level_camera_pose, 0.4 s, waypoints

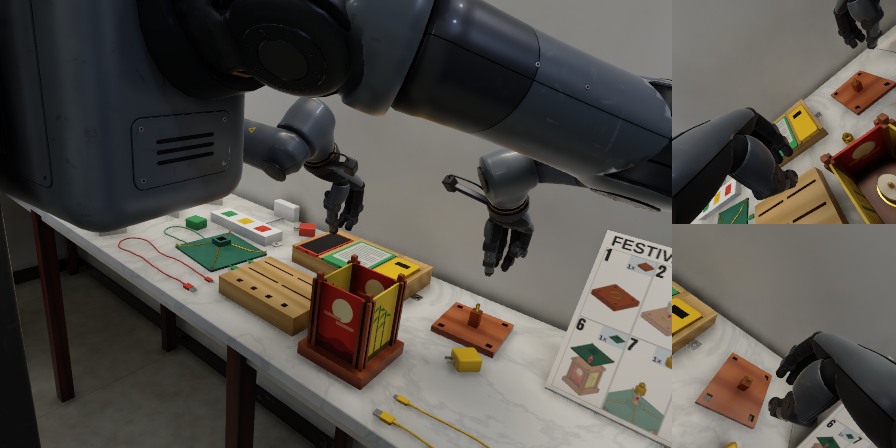R 332 361 792, 0 100 -1, 66 1 75, 28, tips 17 25 123, 26 69 124, 6 69 124, -13 40 65. L 40 322 823, -2 100 6, -60 3 -80, 18, tips 16 -30 123, 25 -64 125, 6 -64 125, -13 -40 66. Base. Camera 537, 4 36 93, 99 -10 0
R583590448500600499566501575028t500500500i500500500m500500500r500500500 L510580456498600506440503420018t500500500i500500500m500500500r500500500 B500500500

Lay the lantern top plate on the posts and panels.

R584606461501600499559500581034t500497500i500503501m500503501r500500502 L486578474498600504442502419018t500501500
